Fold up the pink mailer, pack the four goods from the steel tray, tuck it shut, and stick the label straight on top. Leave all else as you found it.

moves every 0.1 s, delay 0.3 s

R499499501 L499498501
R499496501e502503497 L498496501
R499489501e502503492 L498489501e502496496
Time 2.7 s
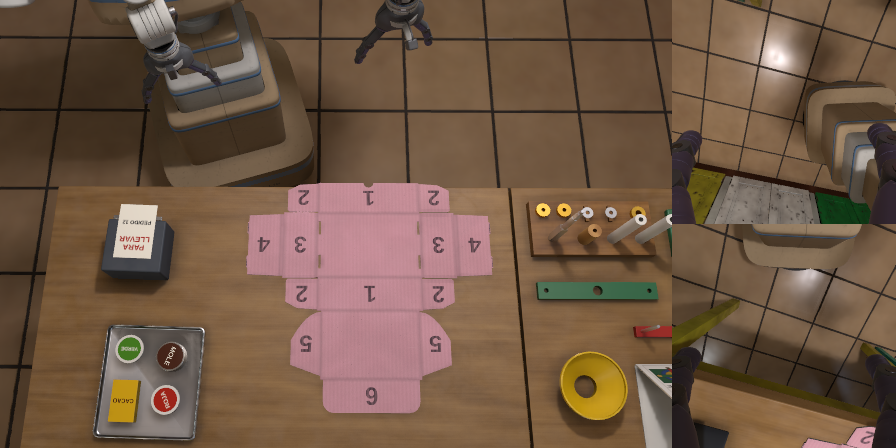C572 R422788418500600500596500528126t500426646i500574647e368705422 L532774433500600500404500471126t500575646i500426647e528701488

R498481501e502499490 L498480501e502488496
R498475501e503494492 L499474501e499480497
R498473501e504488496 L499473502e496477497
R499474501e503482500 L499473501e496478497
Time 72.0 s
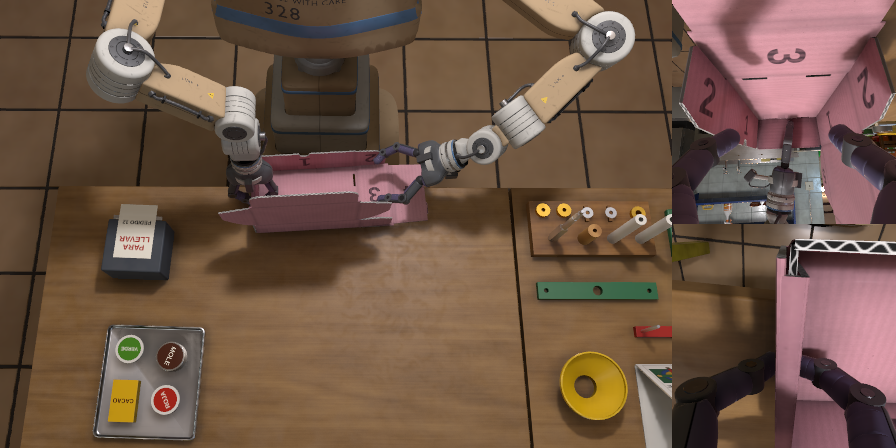C572 R459818367501598482600500506002t500490642i500510642e415718389 L529805374419559494507499400070t500544646i500457647e621740415

hold
hold
hold
Lt500503500i500497500
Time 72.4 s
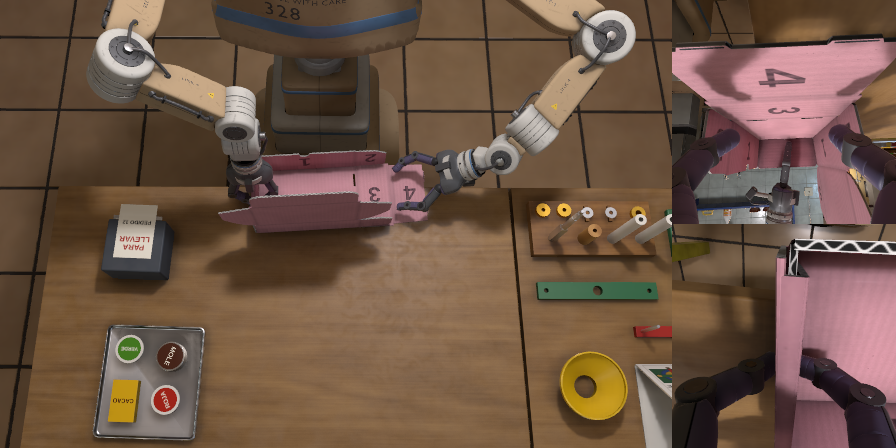C572 R459818367501598482600500506002t500490642i500510642e415718389 L537813373420560494507499400070t500544646i500457647e623742418

Lt500518500i500482500
Lt500539494i500460494
Lt500548483i500453486
Lt500537481i500459481
Lt500520486
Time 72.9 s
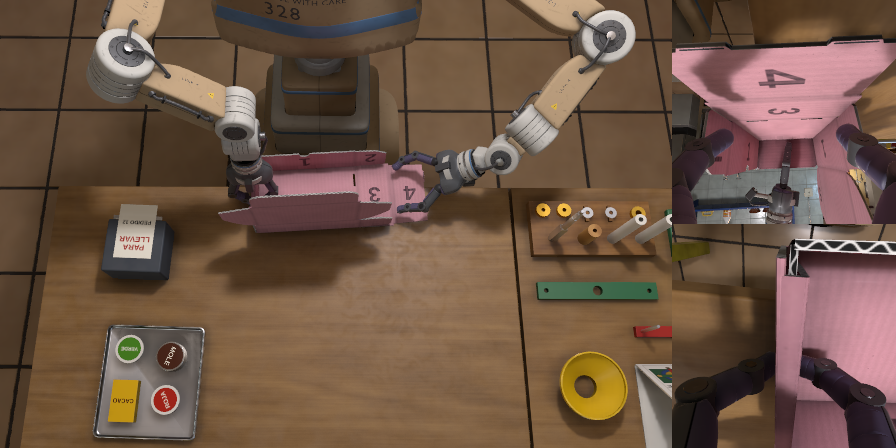C572 R459818367501598482600500505002t500490642i500510642e415718389 L537813373420560494507499400093t500556647i500446648e623742418

Li500489492
Lt500506494
hold
R499499501500500500500
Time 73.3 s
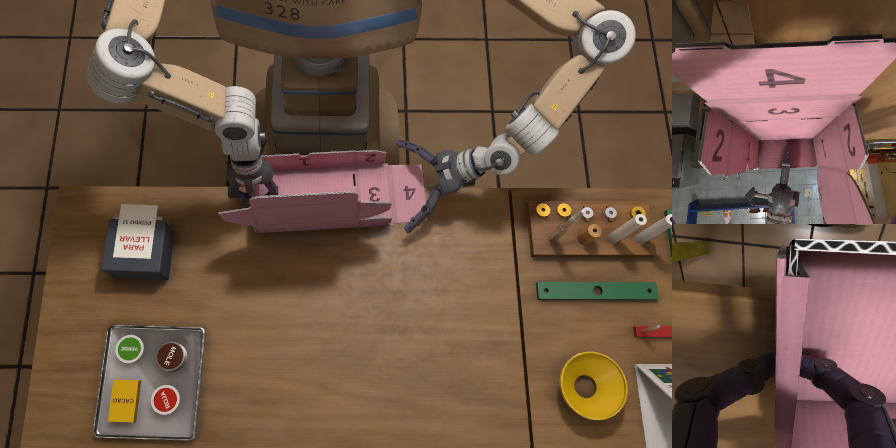C572 R459818367501598482600500505002t500490642i500510642e415718389 L537813373420560494507499400126t500600628i500399629e623742418

hold
hold
hold
R499499501
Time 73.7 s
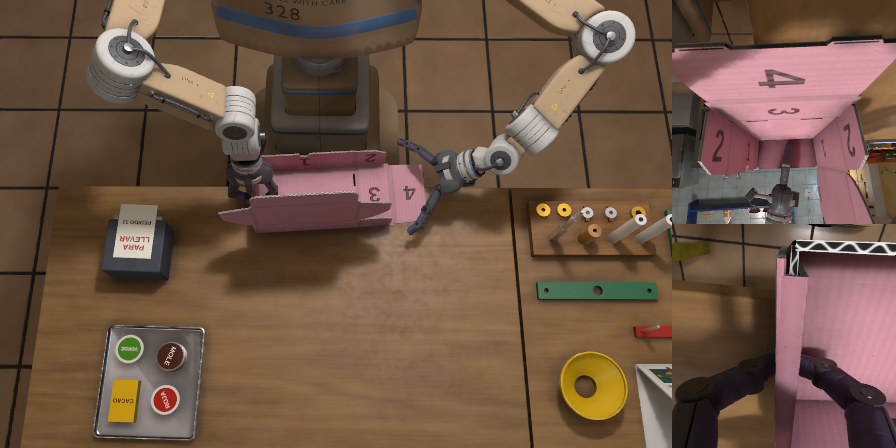C572 R459818367500598482600501506003t500491642i500510643e415718389 L537813373420560494507500400126t500601626i500398629e623742418

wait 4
Rt500511494i500485493
Rt500500499i500499500
Rt500498500i500502500
Rt500497500i500503500
hold
hold
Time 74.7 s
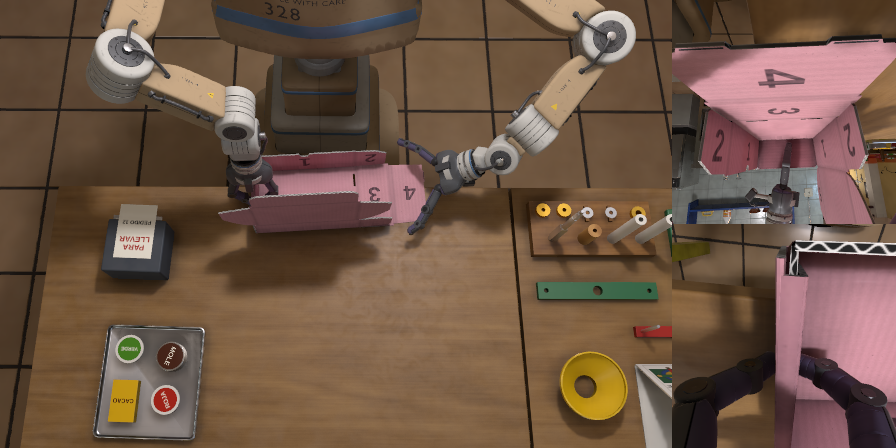C572 R459818367501598482600500506006t500488643i500512643e415718389 L537813373420560494507500400126t500601626i500398629e623742418

hold
R500498502
R501495502
R500490501t500498501i500501501
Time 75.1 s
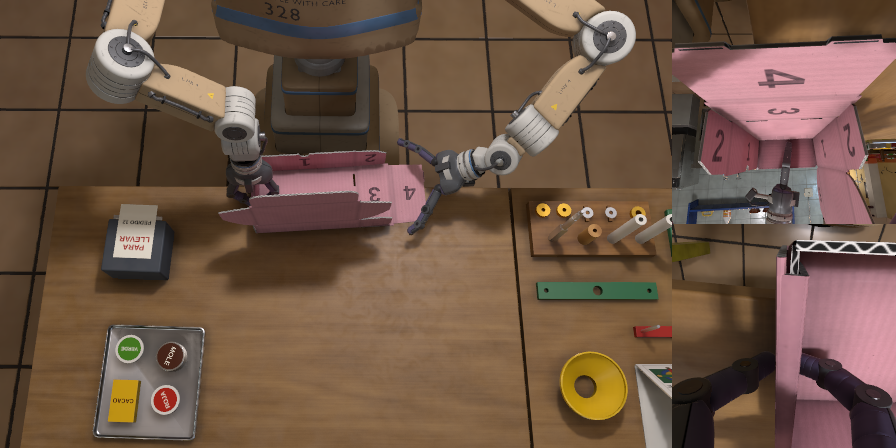C572 R459818367501598482600500505010t500487643i500514643e415718389 L537813373420560494507500400126t500601626i500398629e623742418

R499490501t500497501i500502501
R499494502t500497501i500503501
Rt500496502i500504502
Rt500496502i500504502
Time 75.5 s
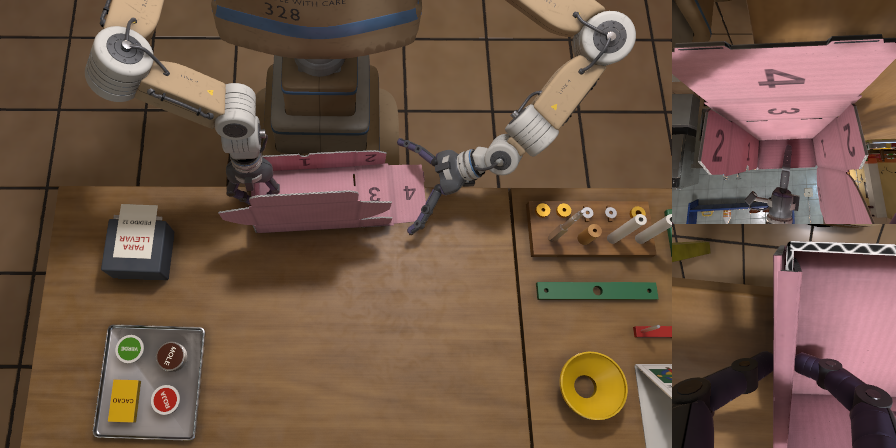C572 R459815367501598482600500506013t500485643i500515644e415716389 L537813373420560494507500400126t500601626i500398629e623742418

Rt500496502i500504502
hold
hold
R498499501t500499500i500501500
hold
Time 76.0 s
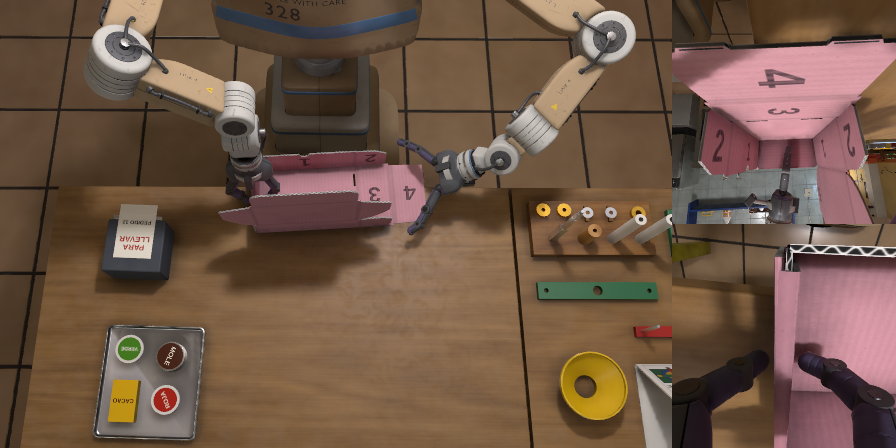C572 R459815367501598482600500506024t500479646i500520647e415716389 L537813373420560494507500400126t500601626i500398629e623742418

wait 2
Ri500501500
Rt500492503i500508503
Rt500479505i500525505
Rt500459502i500541502
Rt500459498i500543497
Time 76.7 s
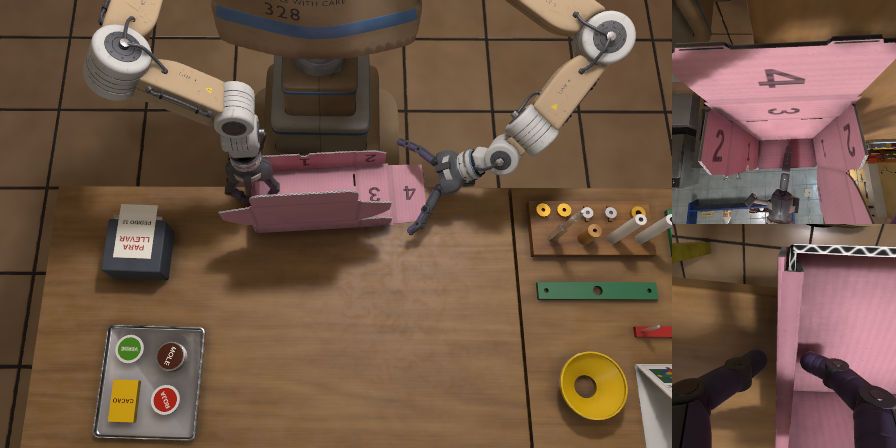C572 R459815367501598482600500506029t500477647i500523647e415716389 L537813373420560494507500400126t500601626i500398629e623742418

Rt500470495i500530495
hold
hold
hold
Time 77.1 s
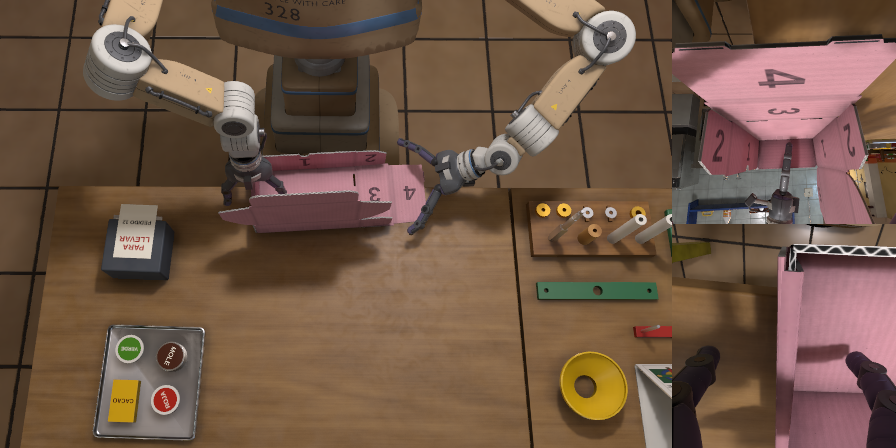C572 R459815367501598482600500506121t500431648i500568648e415716389 L537813373420560494507500400126t500601626i500398629e623742418

R497503502500500504500
R496507503500500508500
R498508502499499507500
R498508501
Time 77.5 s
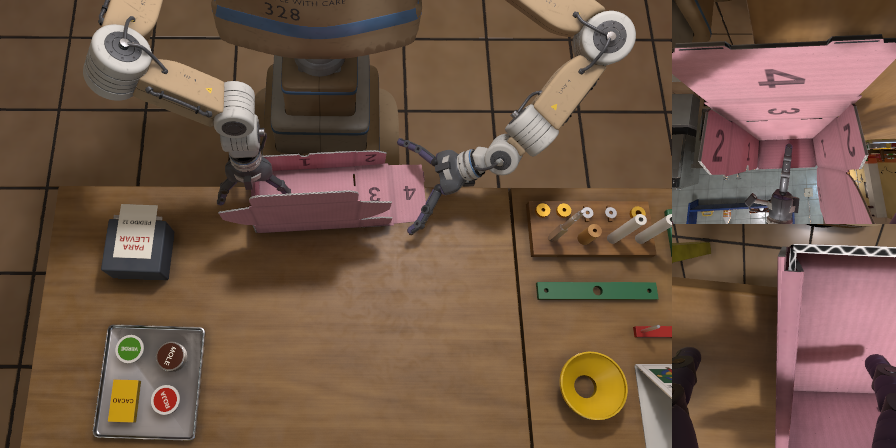C572 R459815367500598482600501505126t500426646i500573647e415716389 L537813373420560494507500400126t500601626i500398629e623742418

R498507502500500500500
R498507502
hold
Ri500498501 L500499501
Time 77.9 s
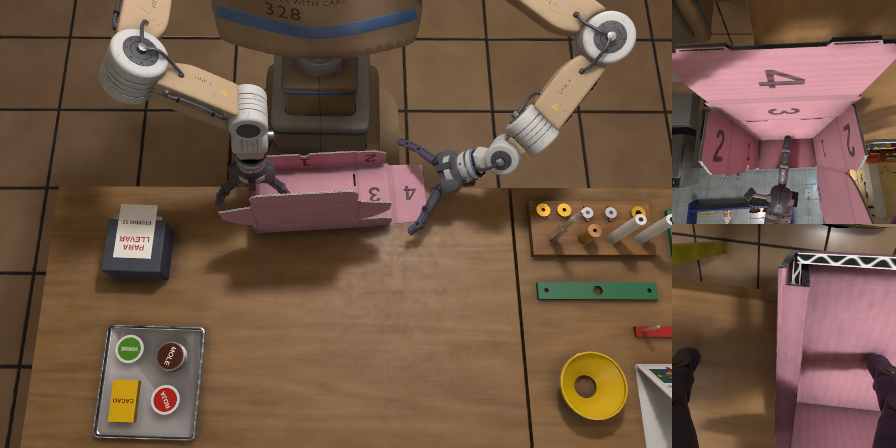C572 R458818368493598482600508506126t500425646i500575646e420718388 L537813374420560494507499400126t500601626i500398629e623742418

hold
hold
Ri500498501
R499506502i500497501
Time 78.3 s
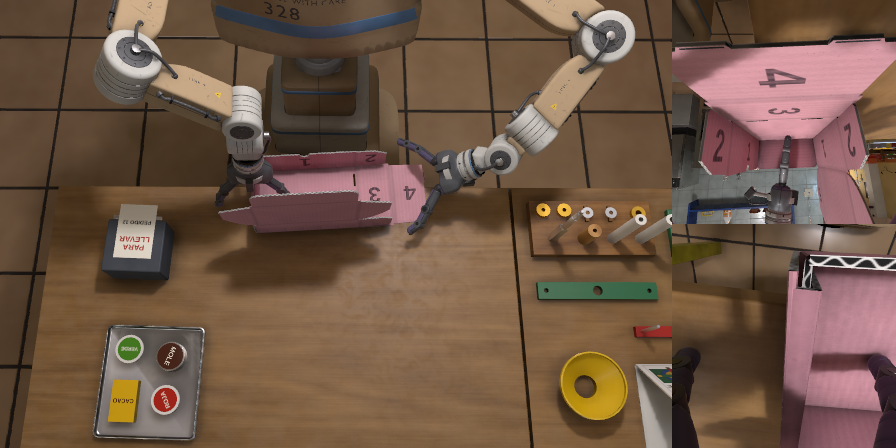C572 R458819368495598482600506506126t500425646i500575646e418718388 L537813374420560494507500400126t500601626i500398629e623742418

R499507502
R499507502i500497502
hold
Ri500496502
hold
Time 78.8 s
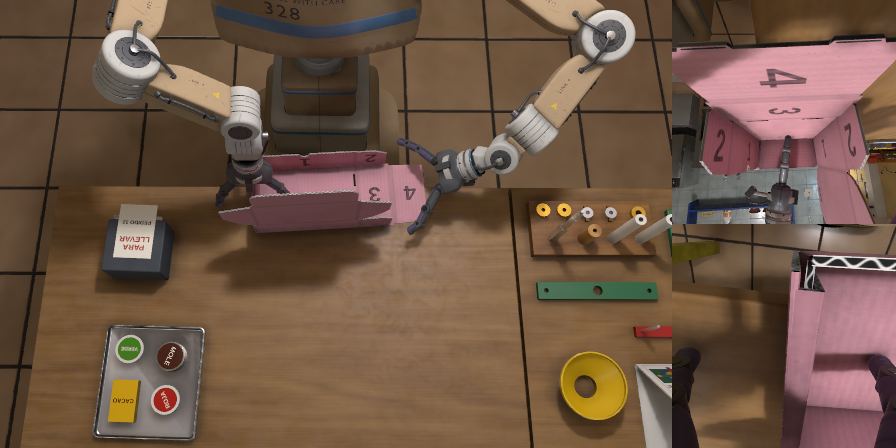C572 R458819368496598482600505506126t500425646i500576646e417719388 L537813374420560494507499400126t500601626i500398629e623742418

Ri500495502 L499499501
R499508502 L493501501
L486503500
R499509502 L481505500
Ri500494503 L479505500500500500500
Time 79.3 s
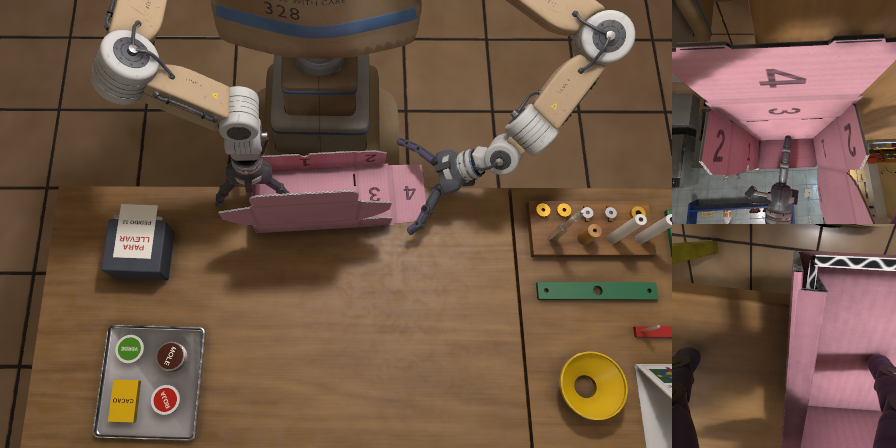C572 R458819368497598482600504506126t500425646i500575646e417719388 L537813374420560494507499400126t500601626i500398629e622743418

L480505500
R500508502 L484504500
Ri500493503 L491501501
hold
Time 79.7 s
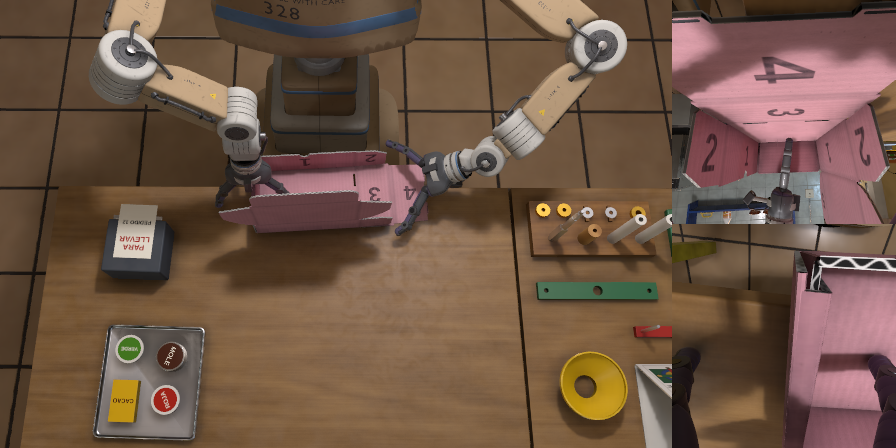C572 R457819368498598482600503506126t500425646i500576646e416719388 L529816373420560495506500400126t500601626i500398629e618746413

R500509502i500493503 L499499501
hold
Ri500493503 Lt500494505i500507504
Ri500492502 L498497500t500488510i500513509
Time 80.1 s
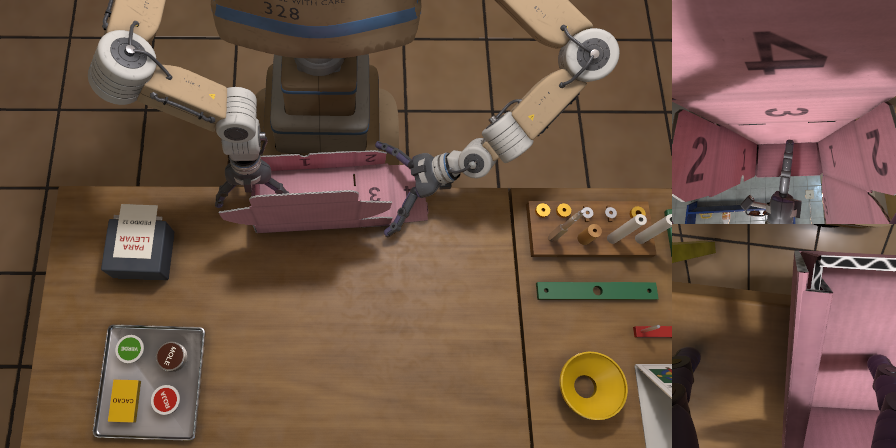C572 R458819368498598482600503506126t500425646i500575646e416719388 L526817373420560495506500400126t500601626i500398629e617746412

L497495499t500488510i500513509
L497496499t500491507i500512508
Ri500492503 Lt500498501i500502501
Lt500499499i500500499
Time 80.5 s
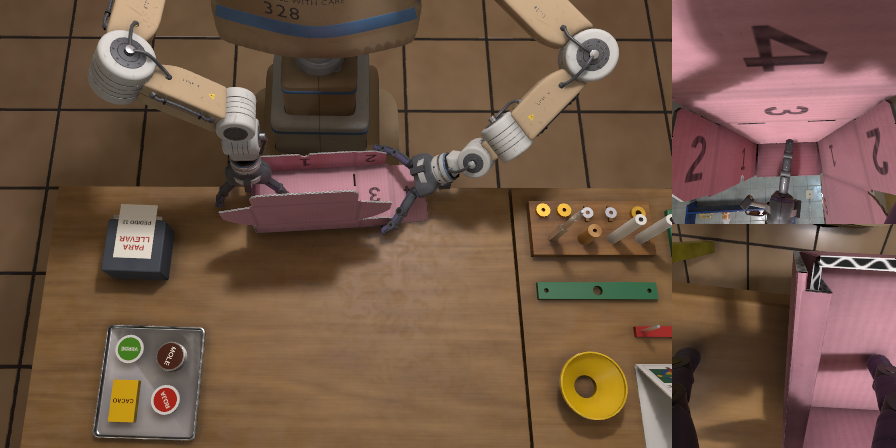C572 R458819367499598482600503506126t500425646i500575646e416719389 L525816373420560495507500400126t500592635i500408636e617746412

L498499501t500492505i500507503
Ri500492504 Li500509504
hold
L498499501
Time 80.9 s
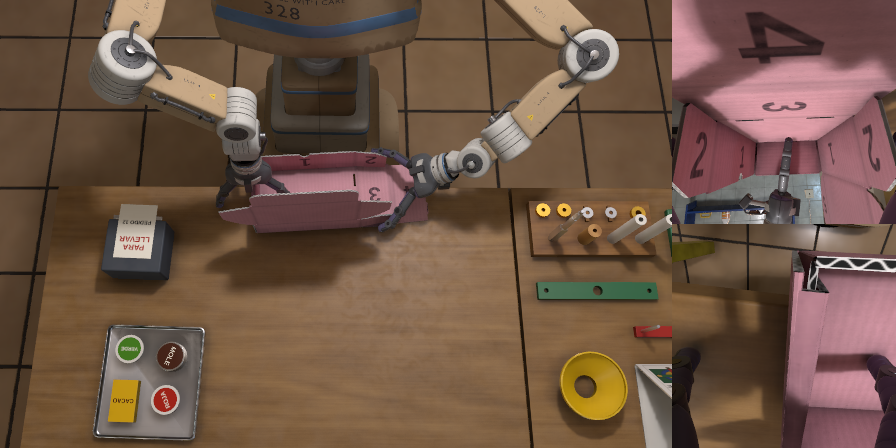C572 R458819368499598482600503506126t500425646i500575646e416719388 L524816373420560495507500400126t500588636i500412638e616746412

hold
Li500502502
Lt500499501i500503502
Lt500498501
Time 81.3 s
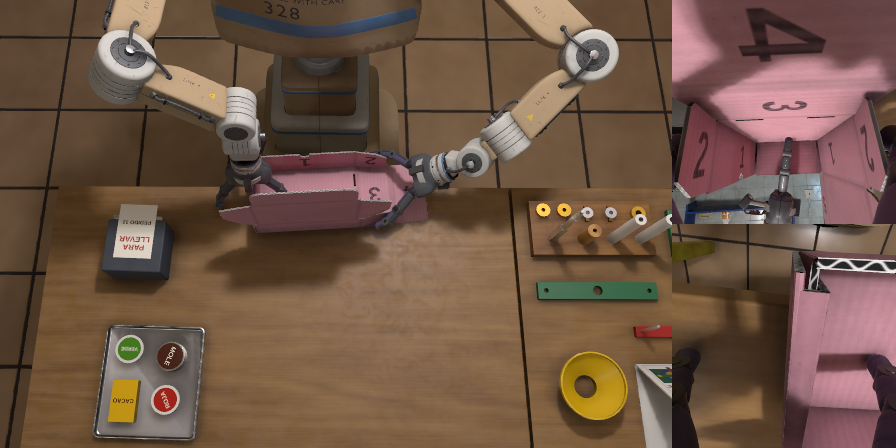C572 R458819368499598482600503506126t500425646i500575646e416719389 L524816373420560495507500400126t500581642i500419641e616746411

Ri500491503 Lt500497501i500504502
Lt500496502i500504502
Li500504502
Lt500494504i500510505
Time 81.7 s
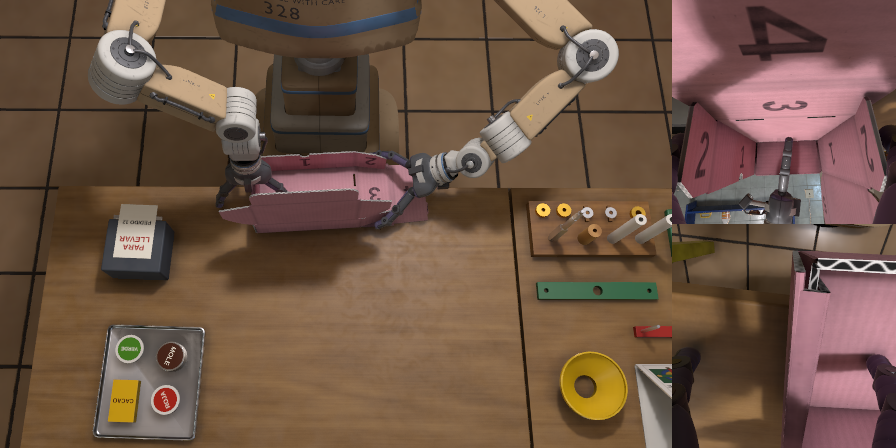C572 R458819368499598482600503506126t500425646i500574647e416719389 L524816373420560495507500400126t500580642i500421643e616746411

Ri500491504 L498499500t500491504i500511505
Lt500491504i500510505
Lt500493502i500508503
Lt500494501i500509503
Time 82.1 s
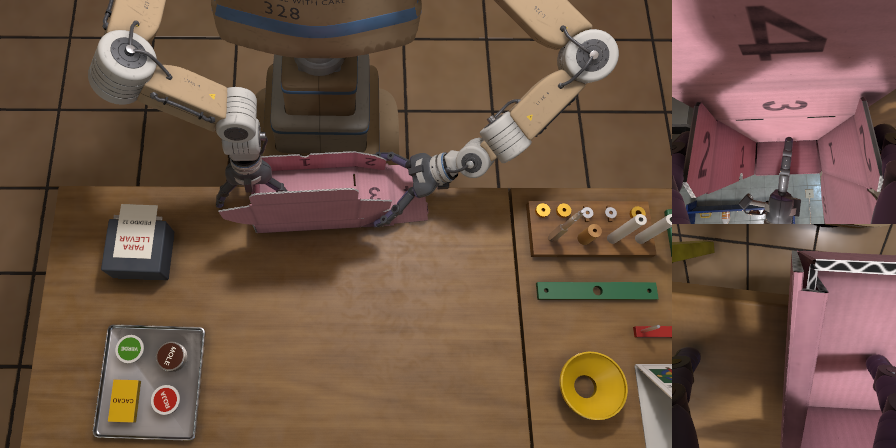C572 R458819368499598482600503506126t500425646i500574646e416719389 L524816373420560495506500400126t500574646i500429647e616746411

Lt500493501i500511503
Lt500492501i500512503
Lt500492502i500512503
Lt500491501i500513502
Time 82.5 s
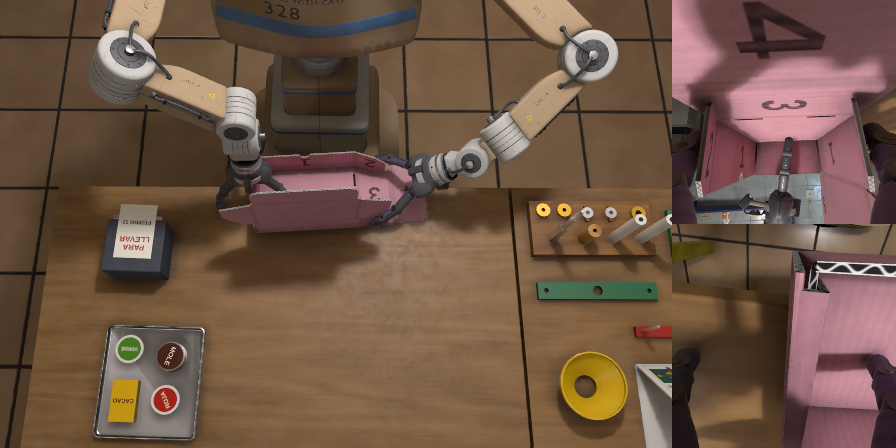C572 R458819368499598482600502506126t500425646i500574647e416719389 L524816373420560495506500400120t500569647i500432648e616746411

Lt500491501i500513502
Lt500492501i500511501
Lt500494500i500508500
Ri500490503 Lt500500499i500499498
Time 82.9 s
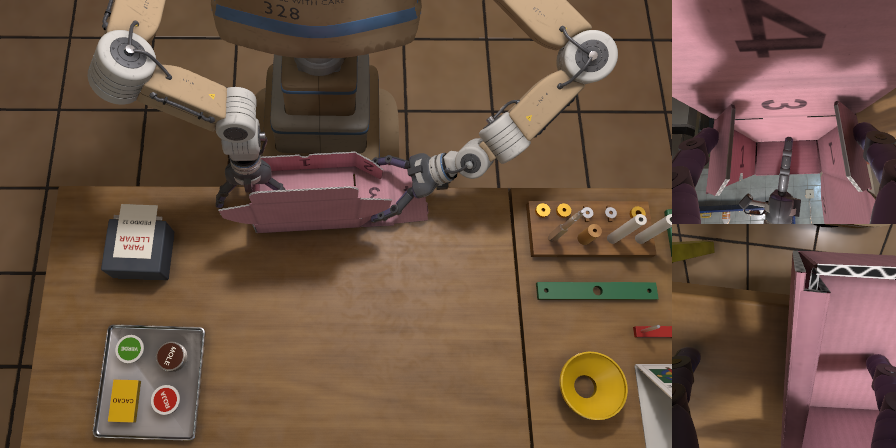C572 R458819368499598482600502506126t500425646i500574647e416719389 L524816373420560495506500400105t500562648i500440650e616746411

L501500500t500499499i500499498
Lt500497499i500501499
Lt500495500i500505500
L499499501t500495500i500506500
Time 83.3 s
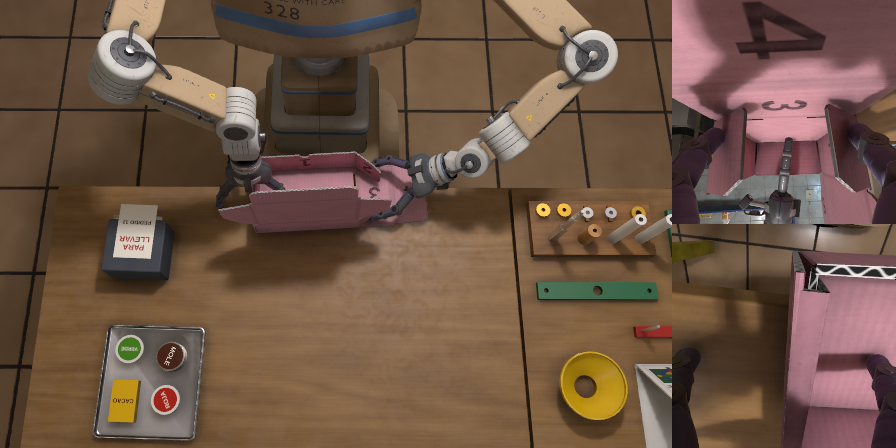C572 R458819368499598482600502506126t500425646i500574647e416719389 L524816373420560495506500400101t500560647i500442649e616746411

Lt500495500
Li500505500
Lt500495500i500505500
L498499501i500505500
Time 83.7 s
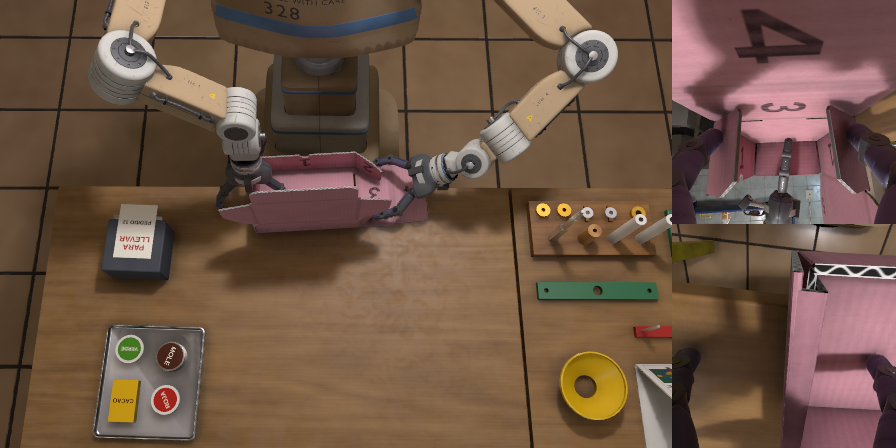C572 R458819368499598482600502506126t500425646i500574646e416719389 L524816373420560495506500400097t500557647i500444648e616747411

L497499501t500496500i500506500
Lt500495500i500506500
Lt500495500i500506500
Lt500495500i500506500
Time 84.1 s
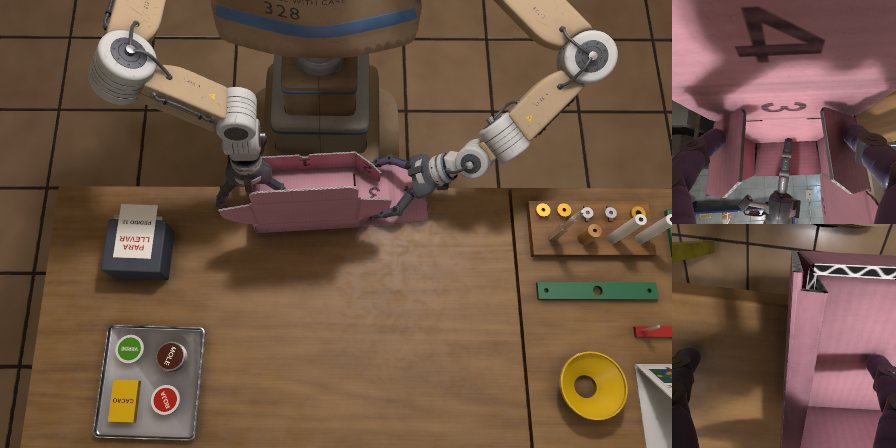C572 R458819368499598482600502506126t500425646i500574646e416719389 L524816373420560495506500400092t500555647i500446648e616747411

Lt500495500i500506500
Lt500495500i500506500
Lt500495500i500507500
Ri500490504 L498499500t500495500
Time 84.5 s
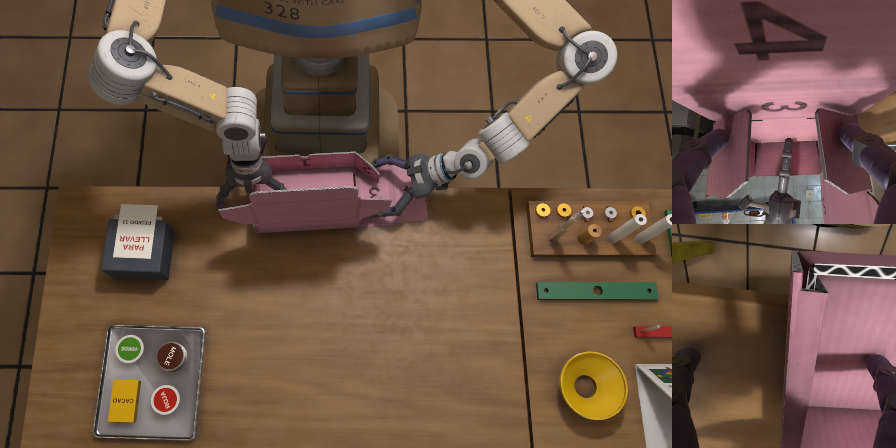C572 R458819368499598482600502506126t500425646i500574646e416719389 L523816373420560495506500400087t500552646i500448648e616747411

L495499500500499500500t500495500i500507500
L492498500t500495500i500507500
L489498500500498500500t500495500i500507500
L487499500500498500500t500495500i500506500
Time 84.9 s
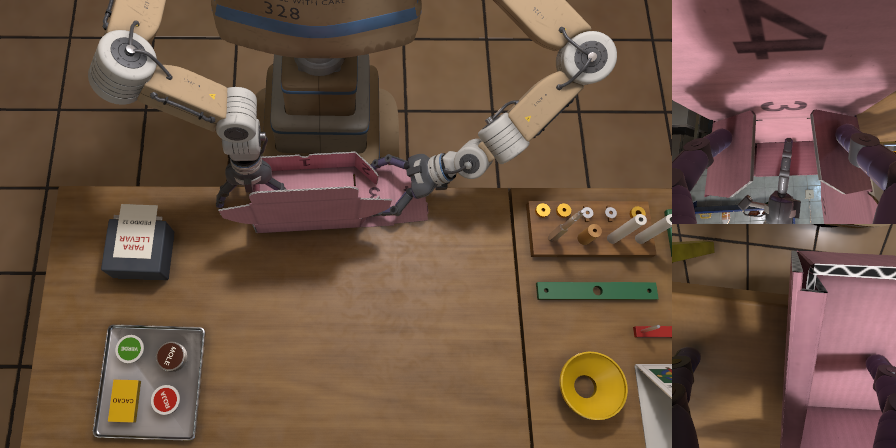C572 R458819368499598482600503506126t500425646i500574646e416719389 L523816373420560494507500400080t500548646i500451647e615747411

L486499500500498500500t500495500i500507499
R498509502 L485499499500497500500t500492500i500510499
L483499499500496500500t500491499i500512498
L481499499500495501500t500491499i500513499
